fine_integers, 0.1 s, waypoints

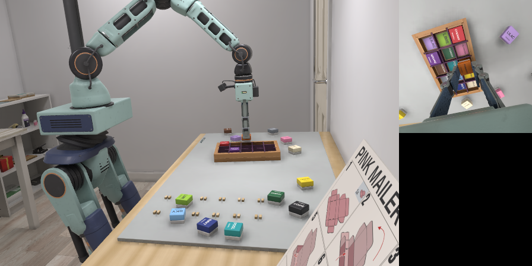R 543 170 87, 0 0 -100, -12 99 0, 33. Base. Camera 706 -1052 401, -26 93 -24, 97 25 -8
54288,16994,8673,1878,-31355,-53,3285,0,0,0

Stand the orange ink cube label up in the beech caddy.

54187,16998,7678,1697,-31464,11,2601,-2,38,-3
